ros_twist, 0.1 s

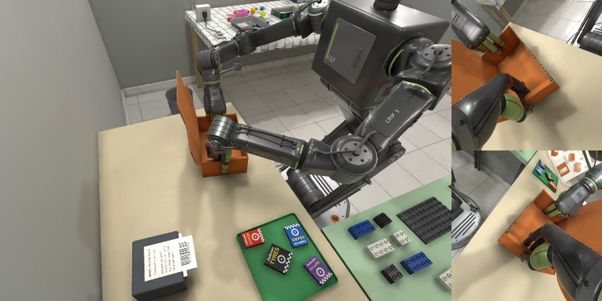R 473 -123 835, 0 -15 -99, 7 99 -15, 3, tips 15 36 124, 22 55 124, 1 53 124, -10 43 56, -22 42 51. L 525 88 813, 7 20 -98, 22 95 21, 4, tips 17 -33 123, 23 -52 122, 6 -52 121, -10 -43 53, -22 -41 51. Base. Camera 683 554 1415, -23 -65 -73, -94 33 1

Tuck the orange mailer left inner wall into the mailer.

right_twist: {linear: {x: 0.012, y: 0.003, z: 0.011}, angular: {x: -0.02, y: -0.02, z: 0.08}}
right_gripper: {position: 0.000}
right_thumb: {thumb_x: 0.000, thumb_y: 0.000, thumb_z: 0.000}
right_index: {index_x: 0.000, index_y: 0.000, index_z: 0.000}
right_middle: {middle_x: 0.000, middle_y: 0.000, middle_z: 0.000}
right_ring: {ring_x: 0.000, ring_y: 0.000, ring_z: 0.000}
right_little: {little_x: 0.000, little_y: 0.000, little_z: 0.000}
left_twist: {linear: {x: -0.012, y: 0.007, z: 0.027}, angular: {x: -0.02, y: 0.04, z: 0.10}}
left_gripper: {position: 0.000}
left_thumb: {thumb_x: 0.000, thumb_y: 0.000, thumb_z: 0.000}
left_index: {index_x: 0.000, index_y: 0.000, index_z: 0.000}
left_middle: {middle_x: 0.000, middle_y: 0.000, middle_z: 0.000}
left_ring: {ring_x: 0.000, ring_y: 0.000, ring_z: 0.000}
left_little: {little_x: 0.000, little_y: 0.000, little_z: 0.000}
cmd_vel: {linear: {x: 0.000, y: 0.000}, angular: {z: 0.00}}
